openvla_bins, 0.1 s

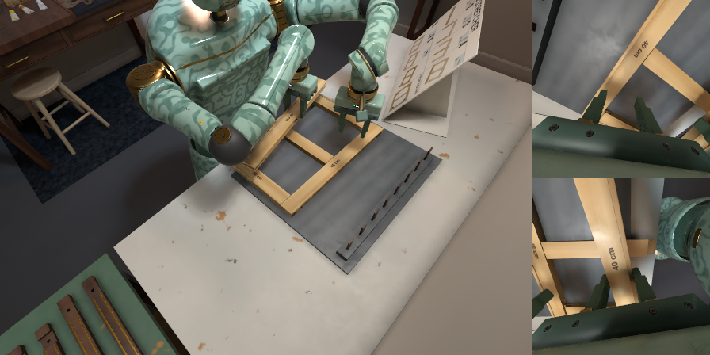R 85 -197 857, 8 57 82, -83 -42 37, 40. L 238 -131 803, 8 56 82, -91 -29 29, 49. Base. Camera 688, -7 -56 -82

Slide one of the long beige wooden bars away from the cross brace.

124 122 129 129 133 138 3 124 141 128 130 143 149 114 128 128 128
